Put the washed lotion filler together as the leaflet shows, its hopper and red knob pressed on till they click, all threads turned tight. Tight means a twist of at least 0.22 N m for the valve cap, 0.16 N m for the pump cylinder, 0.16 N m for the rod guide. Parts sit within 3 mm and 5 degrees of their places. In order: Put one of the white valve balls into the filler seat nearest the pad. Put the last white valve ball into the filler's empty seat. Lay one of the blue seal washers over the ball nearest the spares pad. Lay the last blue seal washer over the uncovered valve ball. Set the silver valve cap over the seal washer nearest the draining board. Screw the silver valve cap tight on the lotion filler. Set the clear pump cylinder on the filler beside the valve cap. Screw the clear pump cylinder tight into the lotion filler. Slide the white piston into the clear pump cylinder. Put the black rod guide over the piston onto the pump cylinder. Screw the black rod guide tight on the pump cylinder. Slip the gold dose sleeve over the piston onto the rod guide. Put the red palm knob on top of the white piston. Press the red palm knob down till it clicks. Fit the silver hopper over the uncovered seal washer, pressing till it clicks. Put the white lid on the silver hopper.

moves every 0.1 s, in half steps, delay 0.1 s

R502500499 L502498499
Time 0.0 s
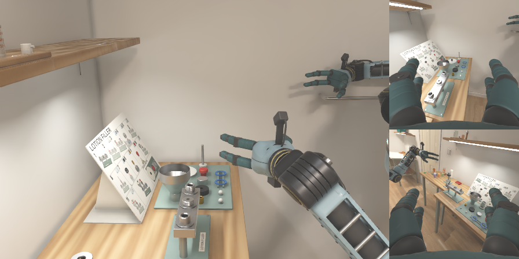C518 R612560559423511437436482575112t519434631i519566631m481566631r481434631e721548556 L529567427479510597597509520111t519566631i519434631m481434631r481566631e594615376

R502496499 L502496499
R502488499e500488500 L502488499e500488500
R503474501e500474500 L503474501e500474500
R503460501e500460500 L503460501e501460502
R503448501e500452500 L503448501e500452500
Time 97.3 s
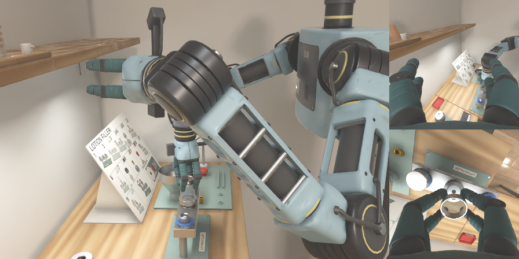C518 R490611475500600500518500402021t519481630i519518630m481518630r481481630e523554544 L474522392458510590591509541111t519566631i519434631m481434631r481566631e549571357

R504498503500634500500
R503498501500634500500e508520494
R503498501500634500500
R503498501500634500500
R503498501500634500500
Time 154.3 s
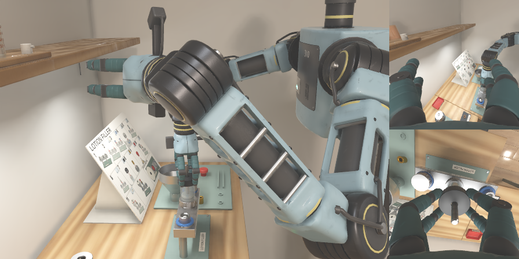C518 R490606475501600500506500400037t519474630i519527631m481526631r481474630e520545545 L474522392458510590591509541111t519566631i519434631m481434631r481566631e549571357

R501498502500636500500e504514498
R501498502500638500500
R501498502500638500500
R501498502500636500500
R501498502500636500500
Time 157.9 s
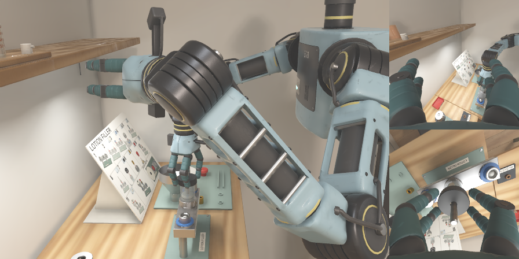C518 R490607475500600500466500406048t519468631i519532631m481531631r481468631e520548545 L474522392458510590591509541111t519566631i519434631m481434631r481566631e549571357

R503500501500364500500
R504498503500362500500
R503498501498362501500
R502498504500362500500
R502498504500364500500e495482498
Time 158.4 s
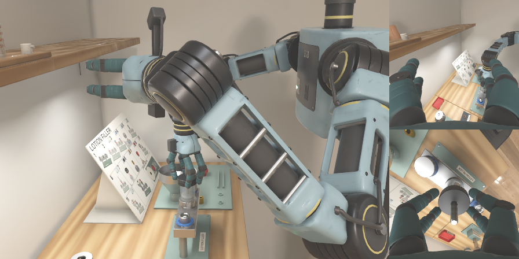C518 R490607475500600500567500426048t519468631i519532631m481531631r481468631e519544545 L474522392458510590591509541111t519566631i519434631m481434631r481566631e549571357

R503498501500372500500
R503500501500412500500
R503500501498456501500
hold
hold
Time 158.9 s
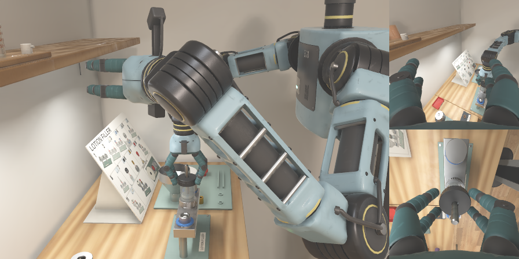C518 R490607474500600500600500499048t519468631i519532631m481531631r481468631e518541545 L474522392458510590591509541111t519566631i519434631m481434631r481566631e549571357

hold
R501498502500504500500t500505500i500495501m500496501r500505501
R501498502500506500500
R503498501500510500500t500505500i500495500m500495500
R503500501500520500500t500502499i500496499m500496499r500503499
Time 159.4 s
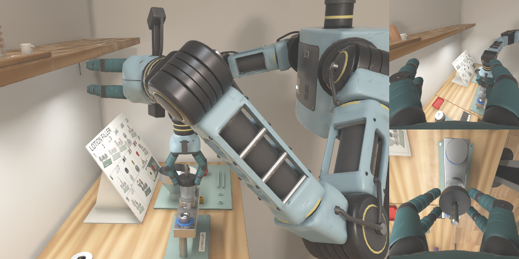C518 R490607475500600499600500498042t519471631i519530631m481530631r481471631e519541545 L474522392458510590591509541111t519566631i519434631m481434631r481566631e549571357

R501500502500558500500t500505499i500490498m500490498r500508498
R501500502500598500500t500509497i500484496m500485496r500514496
R501498502500624500500t500510498i500484496m500485496r500514496e502510499
R501498502500634500500
R501498502500636500500
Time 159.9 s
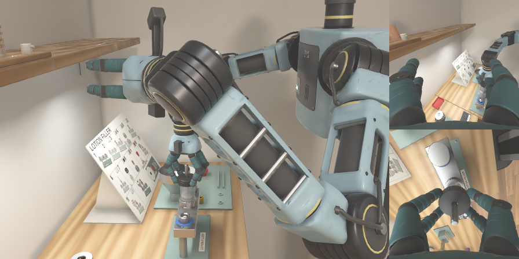C518 R490607475500600499590499457038t519474630i519528631m481527631r481474631e519543545 L474522392458510590591509541111t519566631i519434631m481434631r481566631e549571357

R501498502500636500500
R503498501500636500500e503514496
R503498501500636500500
R503498501500636500500
R501498502500636500500
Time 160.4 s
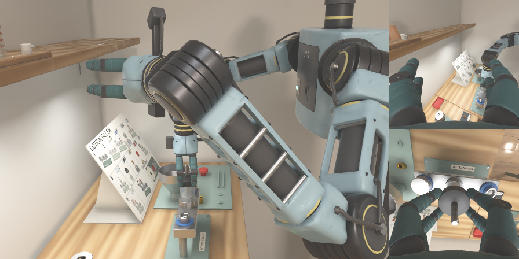C518 R490607475500600500495500400038t519474631i519527631m481526631r481474631e520546545 L474522392458510590591509541111t519566631i519434631m481434631r481566631e549571357

R500498500499636498500e505516496
R500498500500636500500
R500498500500636500500
R500498500500636500500
R500498500500636500500
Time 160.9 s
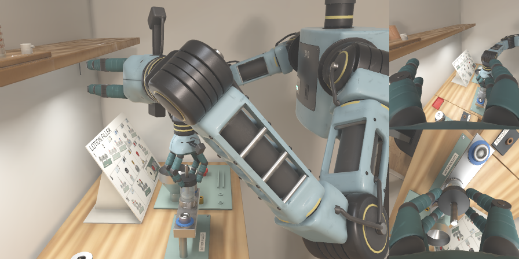C518 R490607475501600500409500458038t519473631i519527631m481526631r481474631e521551545 L474522392458510590591509541111t519566631i519434631m481434631r481566631e549571357

R500498500500638500500e507520497
R500498500500638500500
R500498500500636500500
R500498500500636500500
R500498500501636502500
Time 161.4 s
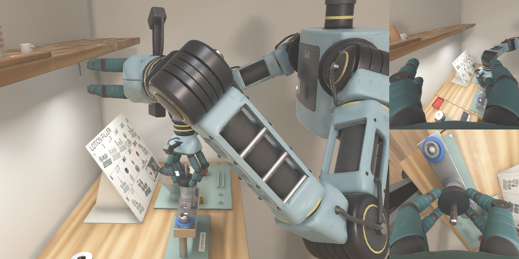C518 R490607475501600500420501560037t519473631i519527631m481526631r481473631e524556544 L474522392458510590591509541111t519566631i519434631m481434631r481566631e549571357

R500498500501636502500e510522489
R500498500500628500500
R500498500500588500500
R498498501500544500500
hold
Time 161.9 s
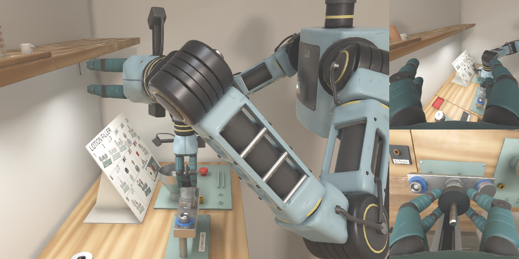C518 R490607475500600499506501600037t519473631i519527631m481526631r481474631e526562542 L474522392458510590591509541111t519566631i519434631m481434631r481566631e549571357

hold
hold
R498498501500496500500t499507498i500490497m500491498r500511497
R498498501500486500500t500502499i500496499m500497499r500504499
R498498501500446500500t500499500i500501500m500501500r500499500
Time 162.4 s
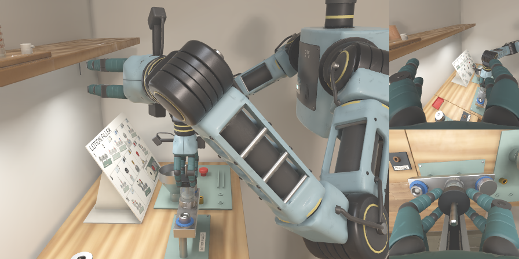C518 R490607475501600500511500599038t519473631i519527631m481526631r481474631e526562541 L474522392458510590591509541111t519566631i519434631m481434631r481566631e549571357

R499498503499402503500t500497500i500503500m500503500r500497500
R499498503499372503500t500496500i500503500m500503500r500496500e486470511
R501498502498362501500
R504498503500360500500r500498500
R504498503500362500500
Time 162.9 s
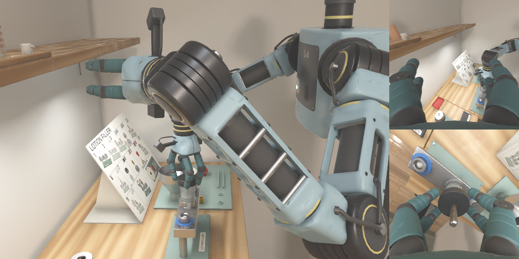C518 R490607475500600500435500576046t519469631i519531631m481530631r481469631e524558543 L474523392458510590591509541111t519566631i519434631m481434631r481566631e549571357

R504500503500362500500e489474505
R503500501500362500500t500499500i500501500m500501500
R501500502500362500500
R501498502500364500500m500501500
R502498504500364500500e491474504
